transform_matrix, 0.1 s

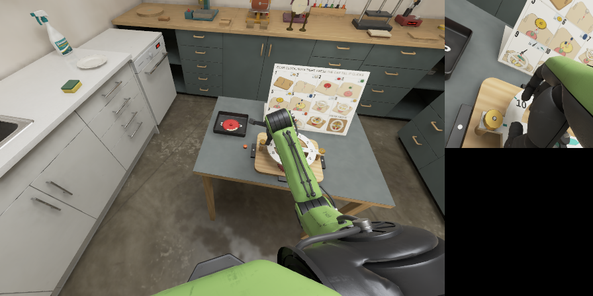R 541 -351 102, 0 0 -100, 74 -67 0, 21, tips 17 22 106, 17 72 107, 6 44 74, -10 40 66. Base. Camera 122 -21 669, 59 -17 -79, -27 -96 0
matrix: 0.667 0.745 0.003 0.541 0.745 -0.667 0.003 -0.351 0.004 0.000 -1.000 0.102; gripper: 0.021; thumb: 0.017 0.022 0.106; index: 0.017 0.072 0.107; middle: 0.006 0.044 0.074; ring: -0.010 0.040 0.066
base: 0.000 0.000 0.000

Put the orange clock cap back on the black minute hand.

matrix: 0.542 0.840 0.003 0.560 0.840 -0.542 0.004 -0.318 0.005 0.000 -1.000 0.092; gripper: 0.020; thumb: 0.017 0.023 0.107
